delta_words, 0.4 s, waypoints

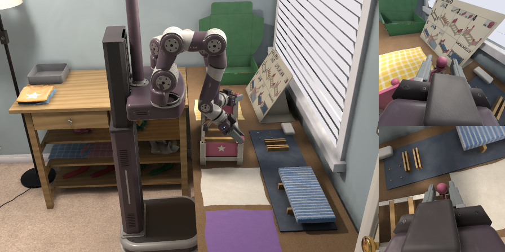R 203 980 1578, 68 73 -5, -6 0 -100, 35. L 215 945 1922, 59 24 77, 79 1 -61, 48. Base. Camera 1876, -1 50 86, 100 2 0

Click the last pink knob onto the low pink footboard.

R left 1 up 4 tipaway 0 open 12 L left 1 up 7 near 1 tipaway 0 open 4 B500500500
